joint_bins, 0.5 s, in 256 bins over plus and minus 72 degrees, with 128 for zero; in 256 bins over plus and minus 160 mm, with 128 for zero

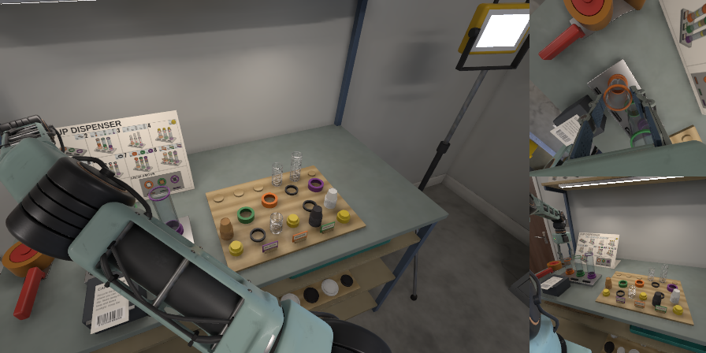R joints -48 61 -34 49 30 77 131, 577 383 143, 0 0 -100, 95 -31 0, 55. Torso joints 396. Base. Camera -1 104 691, 71 -27 -65, -36 -93 0

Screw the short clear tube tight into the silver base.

128 128 128 128 128 128 128 124 128 128 128 128
